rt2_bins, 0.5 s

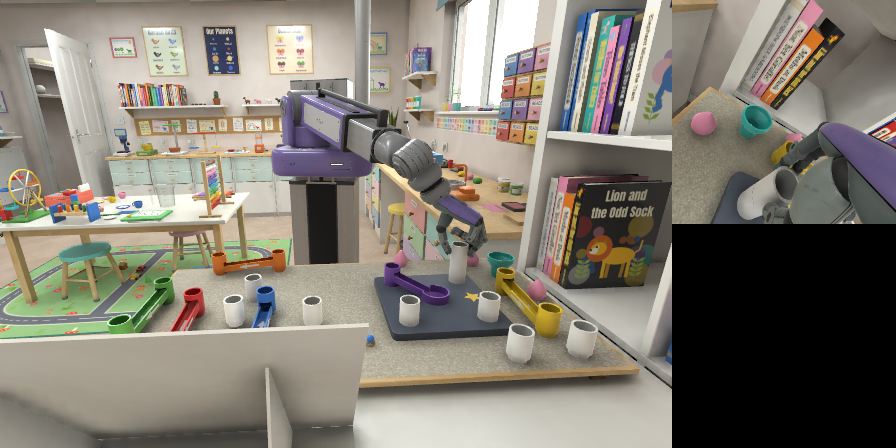R 492 451 121, -1 0 -100, 0 100 0, 30, tips 15 24 122, 24 69 123, 6 70 123, -8 30 67, -17 30 59. Base. Camera 1247 318 415, -94 -18 -30, -18 98 -2

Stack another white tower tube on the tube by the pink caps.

0 128 128 129 128 128 128 135 127 119 129 129 137 128 128 135 128 129 128 130 128 128 130 128 128 128
